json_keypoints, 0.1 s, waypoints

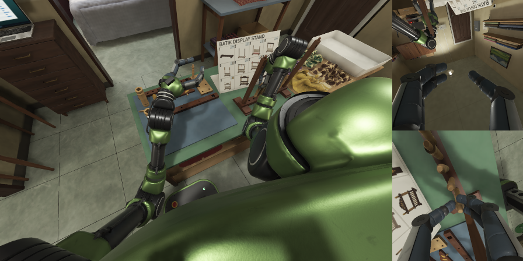R 460 -618 149, -6 2 -100, -94 34 7, 3, tips 0 -11 144, 12 6 146, -12 13 146. L 492 -222 362, 24 -94 23, 91 30 27, 39, tips 0 29 145, 12 -28 146, -12 -27 146. Base. Head -26 61. Camera 92 -31 673, 43 -21 -88, -43 -90 0
{"right": {"points": [467.1, -620.8, 268.6, 470.6, -622.0, 148.1, 448.7, -614.0, 149.7], "thumb": [0.0, -11.1, 144.4], "index": [11.5, 5.9, 145.6], "middle": [-11.5, 12.9, 146.4]}, "left": {"points": [463.0, -108.7, 333.8, 519.4, -212.7, 369.6, 465.0, -230.7, 353.6], "thumb": [0.0, 29.0, 145.1], "index": [11.5, -27.9, 146.4], "middle": [-11.5, -27.3, 146.2]}, "base": [0.0, 0.0, 0.000], "head": [-0.449, 1.067]}

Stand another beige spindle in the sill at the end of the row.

{"right": {"points": [467.7, -618.0, 263.3, 469.8, -618.7, 142.9, 451.0, -611.8, 144.2], "thumb": [0.0, -0.6, 139.3], "index": [11.5, 2.8, 144.5], "middle": [-11.5, -1.9, 139.6]}, "left": {"points": [463.9, -107.9, 333.9, 519.1, -212.5, 369.8, 465.0, -229.9, 353.8], "thumb": [0.0, 29.3, 145.0], "index": [11.5, -27.5, 146.3], "middle": [-11.5, -27.4, 146.1]}, "base": [0.0, 0.4, 0.000], "head": [-0.447, 1.067]}
